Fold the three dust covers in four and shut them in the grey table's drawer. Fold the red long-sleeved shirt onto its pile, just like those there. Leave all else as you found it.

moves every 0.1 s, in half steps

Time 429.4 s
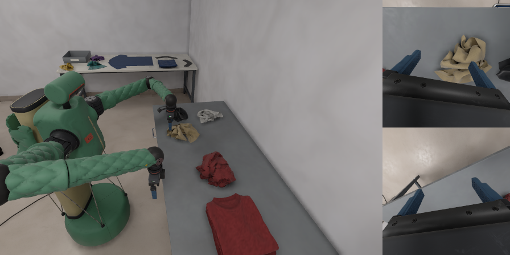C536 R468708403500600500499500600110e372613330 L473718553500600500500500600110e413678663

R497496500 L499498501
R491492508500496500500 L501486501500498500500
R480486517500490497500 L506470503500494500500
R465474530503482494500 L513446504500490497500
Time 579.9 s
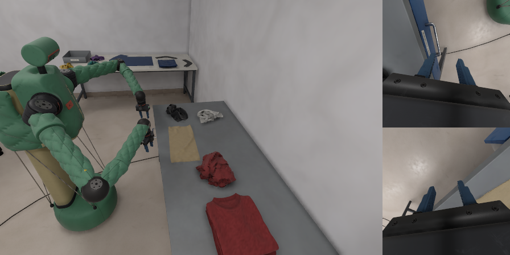C536 R438743511510599503536494593051e398696388 L409743612510599502401509514049e332658711

hold
R497498500
hold
hold
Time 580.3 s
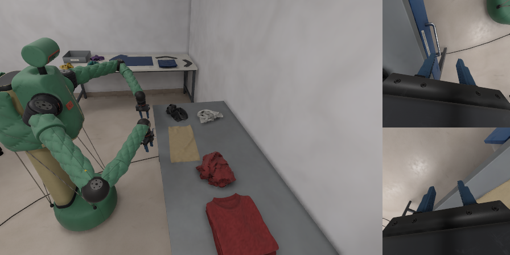C536 R438742511510599503536494593051e399696389 L409743612510599502401509514049e332658711

L499498499
L497500495497500500500
L494502489494498500500
L489506479490498502500
L487510470485496502500
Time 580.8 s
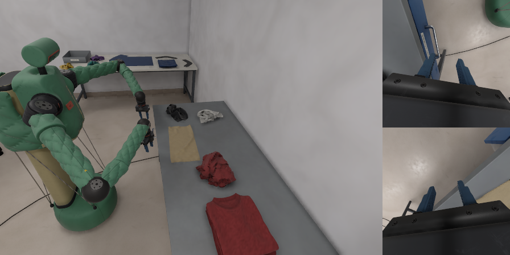C536 R438742511510599503536494593051e399696389 L409743610509600499401509513049e332660711

L485512460479494503500e504516496
L482514451475492504500e504516496
L480512442471492506500e503520497
L478512435468490506500e504526496
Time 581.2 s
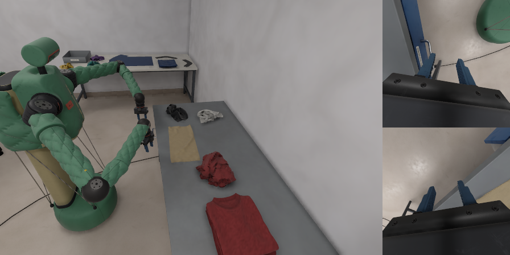C536 R438742511510599503536494593051e398696389 L405746601507598482401508506049e332663711

L476510428462486506500e501528496
L474504424458482508500e496528499
L474498418454480510500e493532499
L477492418452478511500e494534497
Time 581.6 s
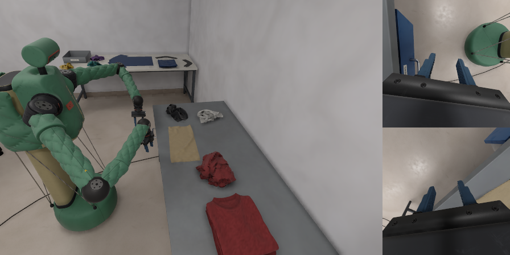C536 R438742511510599503536494593051e399696389 L401748585505590456400502493049e330668711

L480488415448474513500e493540496
L484480419447470514500e491536498
L487474421446466516500e489538498
L495468428446462519500e486544498
